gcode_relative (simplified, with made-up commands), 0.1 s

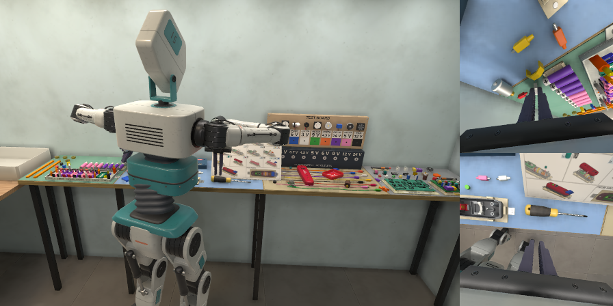R 320 -131 99, 0 0 -100, 28 -96 0, 12. L 381 523 29, 12 60 -79, -98 20 0, 8. Base. Camera -900 -672 712, 87 34 -35, 37 -93 2

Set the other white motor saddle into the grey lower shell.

T2 G91 G1 X0.1 Y0.1 Z10.3 A0.0 B0.0 C0.0 S5.6
